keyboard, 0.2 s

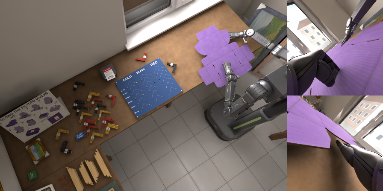R 815 1707 1150, -34 94 6, -92 -35 17, 25, tips 47 87 63, 23 120 82, 4 129 86, -15 121 82, -33 102 74. L 737 1668 860, -1 83 56, 2 56 -83, 0, tips 18 -37 67, 15 -39 104, 5 -36 62, -8 -33 56, -19 -33 50. Base. Camera 2444, -1 95 32, 100 1 0

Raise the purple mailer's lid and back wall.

R> a2 r10 s10 q2 x1 index 0 -2 1 little 0 0 1 L> d1 f8 s1
